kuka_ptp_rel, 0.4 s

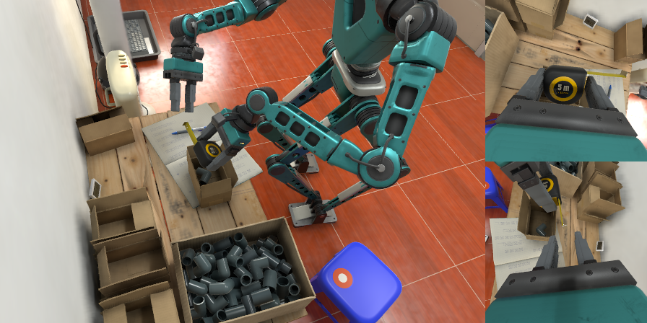R joints 50 -3 -41 57 -116 66 -89, 560 119 237, 12 73 -68, 83 30 47, 34. L joints 27 45 -44 111 -160 73 64, 506 247 194, 62 7 -78, 23 -97 9, 77. Torso joints 62. Camera 570 789 918, -17 -56 -81, -98 17 9

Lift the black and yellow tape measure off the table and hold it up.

R: PTP_REL {A1 0.15, A2 -0.91, A3 -0.32, A4 -1.29, A5 -0.22, A6 -0.79, A7 -0.26}
L: PTP_REL {A1 0.00, A2 0.02, A3 -0.01, A4 0.07, A5 0.05, A6 -0.09, A7 -0.07}
L: GRIP(73.1)
